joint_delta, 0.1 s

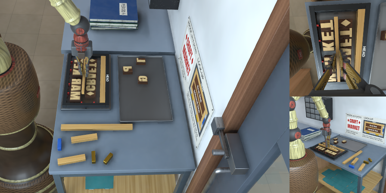R joints -5 -3 42 112 0 28 94, 431 34 73, 0 0 -100, 100 2 0, 11. Torso joints 253. Base. Camera 573 -1047 1197, 10 63 -77, 99 -5 9

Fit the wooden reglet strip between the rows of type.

R501516507490500487502489 B500500500
